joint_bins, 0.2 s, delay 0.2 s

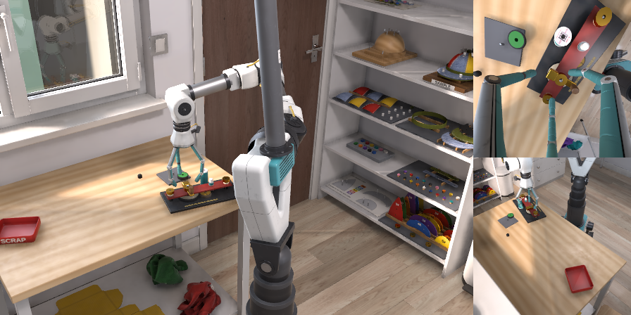R joints 120 64 -117 116 -84 80 92, 450 -253 862, 1 0 -100, -74 67 -1, 79, tips 0 -45 200, 40 23 200, -40 23 200. Torso joints 260. Base. Camera -387 1154 1854, 36 -80 -49, -91 -41 1

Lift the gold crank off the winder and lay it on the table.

130 128 126 128 128 127 128 107 128 126 128 129 129 128 127 129 128 128 128 128 128
